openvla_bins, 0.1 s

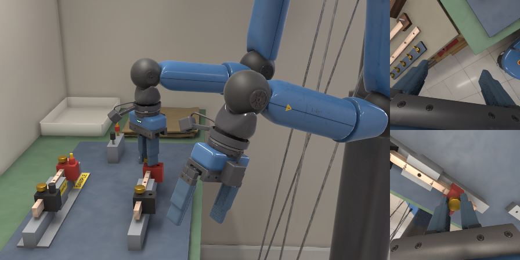R -119 73 1138, -1 93 37, -68 -27 68, 22. L 5 145 755, -35 91 20, 70 12 71, 94. Base. Camera 597, 0 -93 -36

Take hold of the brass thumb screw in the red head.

128 128 128 128 130 127 101 128 128 128 128 128 128 255 128 128 128
